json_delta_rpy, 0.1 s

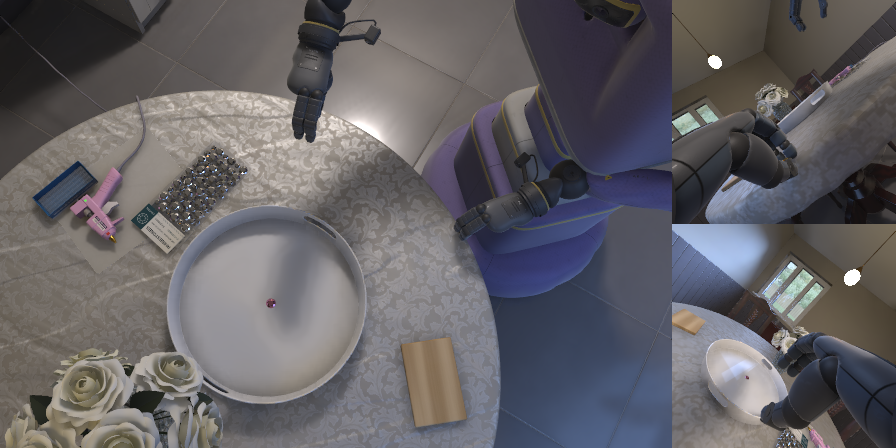R 609 24 202, 24 43 -87, 44 75 49, 50, tips 17 8 106, 26 73 106, 7 73 106. L 364 211 10, 60 14 -79, -77 -19 -61, 2, tips 17 -31 106, 26 -48 106, 7 -48 106. Camera 678 461 1057, -7 -29 -95, -97 24 0

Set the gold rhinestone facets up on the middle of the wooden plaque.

{"left": {"position": {"x": -0.3, "y": -0.4, "z": 2.6}, "grip": 0.00, "thumb": {"thumb_x": 0.3, "thumb_y": -1.0, "thumb_z": -0.4}}}
